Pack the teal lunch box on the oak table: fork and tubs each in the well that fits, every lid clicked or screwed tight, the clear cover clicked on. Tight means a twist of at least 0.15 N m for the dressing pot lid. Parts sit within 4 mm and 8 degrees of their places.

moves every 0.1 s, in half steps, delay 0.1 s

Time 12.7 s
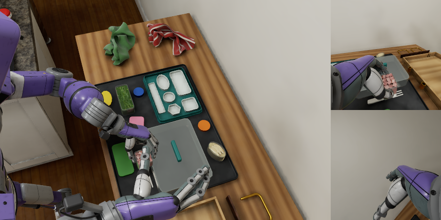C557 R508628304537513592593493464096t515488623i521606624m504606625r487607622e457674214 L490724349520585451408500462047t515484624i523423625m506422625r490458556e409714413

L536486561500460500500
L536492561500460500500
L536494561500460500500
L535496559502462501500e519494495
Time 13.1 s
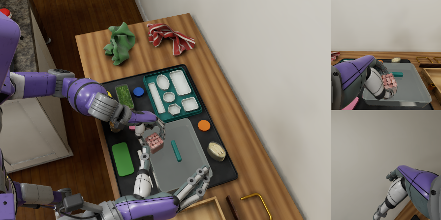C557 R508628304537513592593493464096t515488623i521606624m504606625r487607622e457674214 L498721362533585459422499437047t515484624i523423625m506422625r490458556e412714412

L537498560503462499500
L537500560503460499500
L536502561500460500500
L537504560500460500500
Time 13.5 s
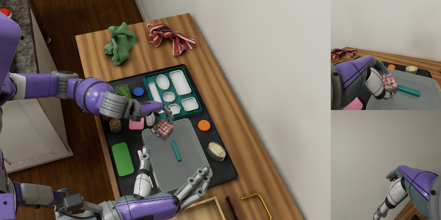C557 R508628304537513592593493464096t515488623i521606624m504606625r487607622e458675214 L507721375543585470443500418047t515484624i523423625m506422625r490458556e415713410

L537506560502462501500
L537508560502462501500
L537510560500460500500e530488484
L537512560501460498500e533486483
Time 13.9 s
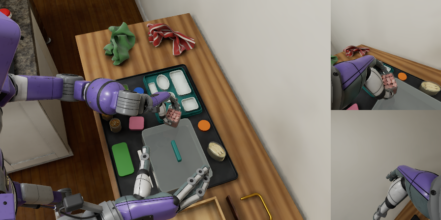C557 R508628304537513592593493464096t515488623i521606624m504606625r487607622e458674214 L516723390549586485472499404047t515484624i523423625m506422625r490458556e422711405

L537512560503460499500e534484479
L537514560502460501500e537482476
L539516560500460500500
L538520558500462500500
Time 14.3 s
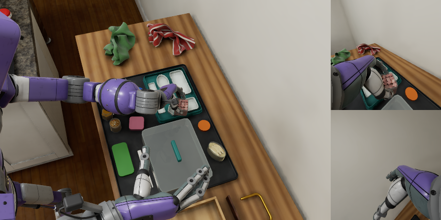C557 R508628304537513592593493464096t515488623i521606624m504606625r487607622e458674214 L523726401552586498496500400047t515484624i523423625m506422625r490458556e428708402

L539522558501462498500
L539528558503460499500
L535536552503464499500
L523544535500476500500
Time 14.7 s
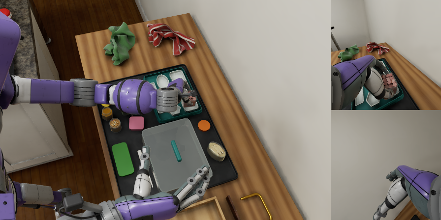C557 R508628304537513592593493464096t515488623i521606624m504606625r487607622e458675214 L532732415550586514527500404047t515484624i523423625m506422625r490458556e440700392

L509546516500488500500
L502530505
hold
L500500500
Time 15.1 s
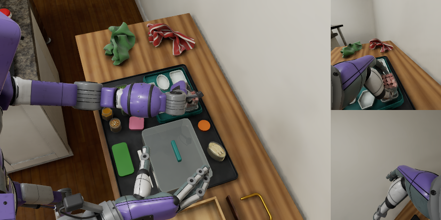C557 R508628304537513592593493464096t515488623i521606624m504606625r487607622e458675214 L533738417549586517532500405047t515484624i523423625m506422625r490458556e442699389

hold
hold
L502504501501500498500
L502508501
L503516499
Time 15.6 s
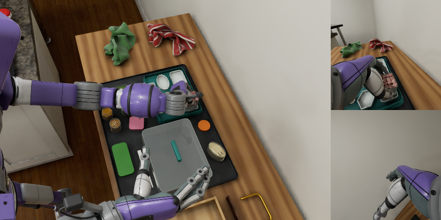C557 R508628304537513592593493464096t515488623i521606624m504606625r487607622e458675214 L533739417550585517532500405047t515484624i523423625m506422625r490458556e442699388

L503522499
L500522500
L500518500t502485498i499508499m500508498r500499500
L500510500t501495500i500503500m500503500r500499500
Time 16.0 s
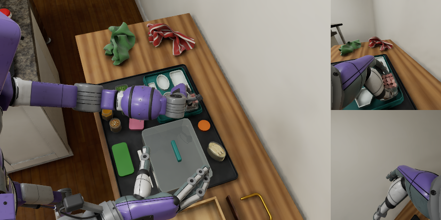C557 R508628304537513592593493464096t515488623i521606624m504606625r487607622e458675214 L533743417550585517532500405047t515484624i523423625m506422625r490458556e442700387

Lt500501500i500499500m500499500r500501500
Li500499500r500501500
Lt500501500i500498500m500498500
Lt500502500i500498500m500498500
Lt500504500i500496500m500496500
Li500497500
Lt500502500r500501504
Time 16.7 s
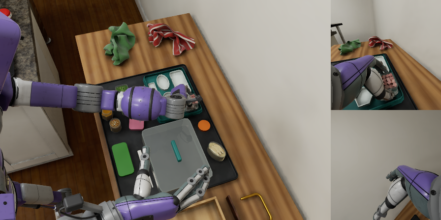C557 R508628304537513592593493464096t515488623i521606624m504606625r487607622e458675214 L533744417550585517532500405054t515488624i524419626m506419626r490458556e442700387

Lr500501505
Lr500501505
Lt500499500r500501506
Lr500501505
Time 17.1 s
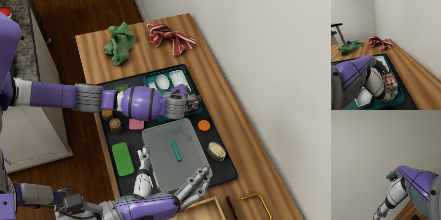C557 R508628304537513592593493464096t515488623i521606624m504606625r487607622e458675214 L533744417550585517532500405058t515490624i524417626m506417626r490459561e442700387

hold
hold
L500478500r500500501
L500456500
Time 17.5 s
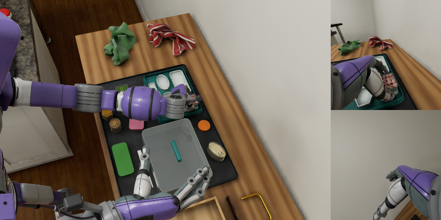C557 R508628304537513592593493464096t515488623i521606624m504606625r487607622e458675214 L533744417550585517532500405057t515489624i524417626m506417626r490460565e442700387

L500450500500498500500
L500460500
R500500500 L500476500
hold
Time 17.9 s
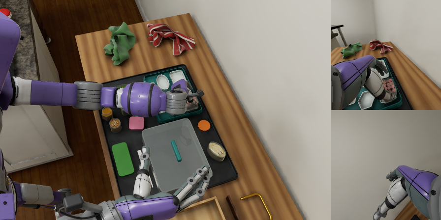C557 R508628304537513592593493464096t515488623i521606624m504606625r487607622e458675214 L533735417550585517533500405057t515489624i524417626m506417626r490460566e443698389

hold
hold
Lt500501500i500499500m500501499
Lt500505501i498493501m499512496
Lt500514501i495486501m499530480
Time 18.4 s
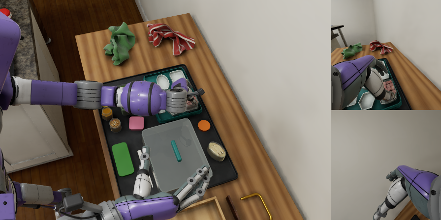C557 R508628304537513592593493464096t515488623i521606624m504606625r487607622e458675214 L533734417550585518533500405058t515491625i523415626m506420624r490460566e443698389

Lt500519499i494481498m499536462
Lt500517497i494485497m500526459
Lt500510498m501510473
Lm501501487
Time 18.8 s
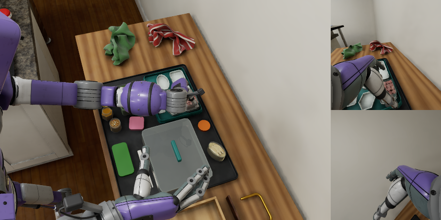C557 R508628304537513592593493464096t515488623i521606624m504606625r487607622e458675214 L533734417550585518533500405070t515510623i516395624m506456581r490460566e443698389

Lm501500493
hold
hold
hold
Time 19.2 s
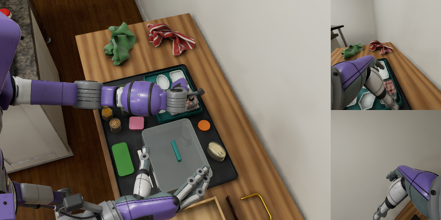C557 R508628304537513592593493464096t515488623i521606624m504606625r487607622e458675214 L533734417550585518533500405072t515512623i516394624m507456574r490460566e443698389

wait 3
L495488496500502500500e495500513
L492476488500506500500t500493502i499508502
L482470474498512499500t500487502i499513502
L471474459498516499500t500485501i500516501
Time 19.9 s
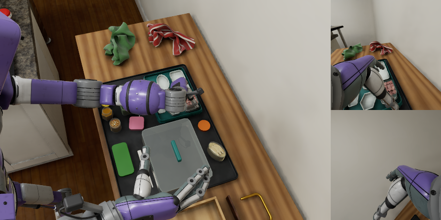C557 R508628304537513592593493464096t515488623i521606624m504606625r487607622e458674214 L533732416550585517531501405070t515511623i515396624m507456574r490460566e442698391

L461474446499520497500t500489500i500512500
L458474438501524498500t500492499i500510499
L456476438500526500500t500490500i500512500
L455478435500526500500t500488500i500512500e467524519
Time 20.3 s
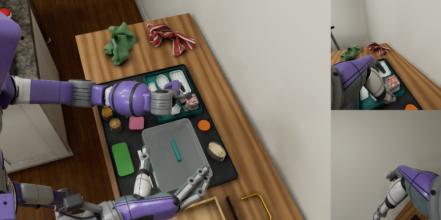C557 R508628304537513592593493464096t515488623i521606624m504606625r487607622e458675214 L525726406553584509517500402045t515495625i515414625m507456574r490460566e434706396

L455478435498526499500t500489500i500512500
L453480432498526499500t500491500i500507500
L453482432498526499500t500491500i500505500
L455486433498528499500t500501500i500502500
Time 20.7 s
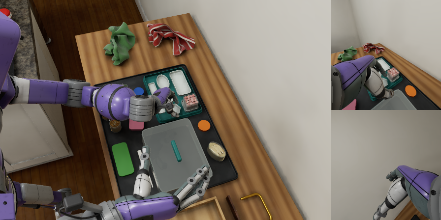C557 R508628304537513592593493464096t515488623i521606624m504606625r487607622e458674214 L514721390555584498497500400024t515481625i515428625m507456574r490460566e426712399

L454486430500528500500t501495499i501510499m500500499r500500499e478514506
L455488433501526498500t500497500i500502500m499500500r500499500e483512506
L454492430499528497500t500493499i500504499e481514503
L452498432498528499500t500487497i501510497m500500498r500500498
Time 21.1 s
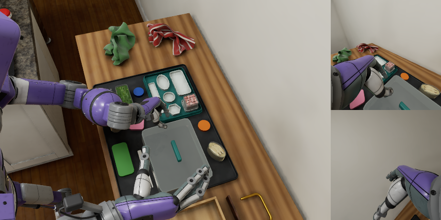C557 R508628304537513592593493464096t515488623i521606624m504606625r487607622e458675214 L505718376554583487478500403016t515476624i516434625m506456574r490460566e422715400

L452500430498528499500t500499500i499500500m500500501r500501500
L455508433500526500500i499495501
L457516434498526499500
L458524436498526499500e475516499
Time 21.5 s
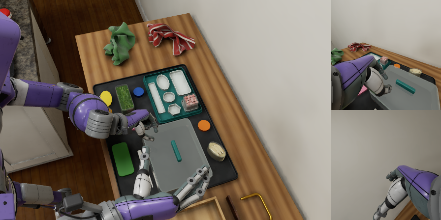C557 R508627304537513592593493464096t515488623i521606624m504606625r487607622e458674214 L496718363552582478461500408011t515472624i515436625m506456574r490460565e419718399

L460540443500524500500e469518503
L465552452500520500500e463520502
L475566465498514499500e458522503
L485572477498510499500e459518505
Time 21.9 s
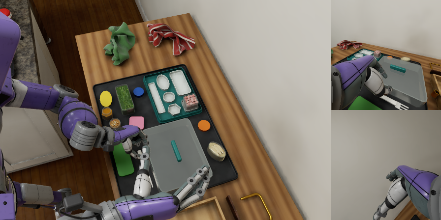C557 R508628304537513592593493464096t515488623i521606624m504606625r487607622e458675214 L487726351548582469446500416015t515474624i515432625m506456575r490460566e412722399

L492574488e463514507
L497562497
L500548500
L499536502
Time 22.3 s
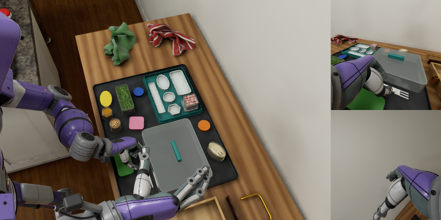C557 R508627304537513592593493464096t515488623i521606624m504606625r487607622e458674214 L485740347547582467442500418015t515474624i515432625m506456575r490460566e405725400

L500520500
hold
hold
hold
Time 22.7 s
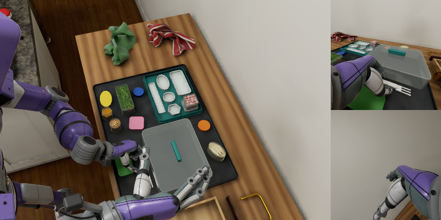C557 R508628304537513592593493464096t515488623i521606624m504606625r487607622e458674214 L485745347547582467442499418015t515474624i515432625m506456575r490460566e403726400

hold
L509508504
L515518506503500499500
L512522507
L507522503
L502520501
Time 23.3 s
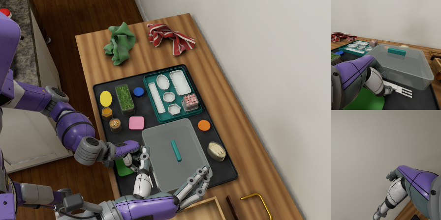C557 R508628304537513592593493464096t515488623i521606624m504606625r487607622e458674214 L488748348547582467442501418015t515474624i515432625m506456575r490460566e402726399

L500518500
L500514500
L500512500e500498504
L500506500
